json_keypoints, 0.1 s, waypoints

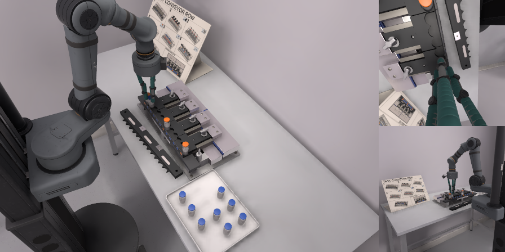R 418 182 947, 0 0 -100, -79 -61 0, 21. Base. Camera 209 -660 1746, 27 60 -75, 92 -40 1
{"arm": {"points": [418.2, 181.7, 1066.8, 433.9, 194.2, 946.8, 401.8, 169.2, 946.8]}, "base": [0.0, 0.0, 0.000]}

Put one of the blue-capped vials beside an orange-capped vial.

{"arm": {"points": [418.2, 181.4, 1059.7, 432.2, 192.5, 939.6, 403.0, 170.1, 939.8]}, "base": [-0.4, -0.1, 0.000]}
